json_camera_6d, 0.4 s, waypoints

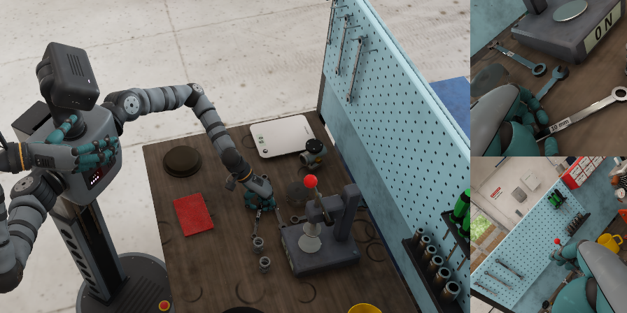R -308 -55 1142, 55 -53 65, 83 45 -33, 96, tips 15 -12 123, 21 106 124, 4 106 125, -13 107 122, -28 104 102. L 80 180 1767, -3 78 63, -98 -14 12, 9, tips 18 -30 106, 18 -65 108, 6 -43 74, -10 -40 66, -21 -39 60. Camera 1481, -2 -63 -77
{"right": {"position": [-0.308, -0.055, 1.142], "rotation": [0.120, -0.717, -0.686, 0.827, 0.455, -0.331], "gripper": 0.096, "thumb": [0.015, -0.012, 0.123], "index": [0.021, 0.106, 0.124], "middle": [0.004, 0.106, 0.125], "ring": [-0.013, 0.107, 0.122], "little": [-0.028, 0.104, 0.102]}, "left": {"position": [0.080, 0.180, 1.767], "rotation": [-0.186, 0.615, -0.766, -0.982, -0.141, 0.125], "gripper": 0.009, "thumb": [0.018, -0.030, 0.106], "index": [0.018, -0.065, 0.108], "middle": [0.006, -0.043, 0.074], "ring": [-0.010, -0.040, 0.066], "little": [-0.021, -0.039, 0.060]}}

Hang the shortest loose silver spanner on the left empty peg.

{"right": {"position": [-0.308, -0.055, 1.142], "rotation": [0.119, -0.718, -0.686, 0.827, 0.454, -0.332], "gripper": 0.096, "thumb": [0.015, -0.012, 0.123], "index": [0.021, 0.106, 0.124], "middle": [0.004, 0.106, 0.125], "ring": [-0.013, 0.107, 0.122], "little": [-0.028, 0.104, 0.102]}, "left": {"position": [0.081, 0.181, 1.770], "rotation": [-0.185, 0.615, -0.766, -0.982, -0.141, 0.124], "gripper": 0.009, "thumb": [0.018, -0.030, 0.106], "index": [0.018, -0.064, 0.108], "middle": [0.006, -0.043, 0.074], "ring": [-0.010, -0.040, 0.066], "little": [-0.021, -0.039, 0.060]}}
